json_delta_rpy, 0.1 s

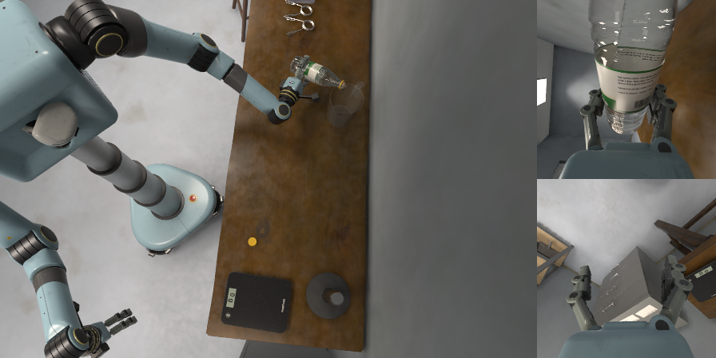R 515 -240 180, 0 0 -100, 0 100 0, 104. L 198 777 153, -39 92 -6, 22 3 -97, 55. Camera 687 206 1233, -22 16 -96, 64 77 -1

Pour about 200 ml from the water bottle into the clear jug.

{"left": {"position": {"x": -0.5, "y": -0.8, "z": 7.1}, "rotation": {"roll": -0.8, "pitch": 2.6, "yaw": 0.0}, "grip": 0.45}}
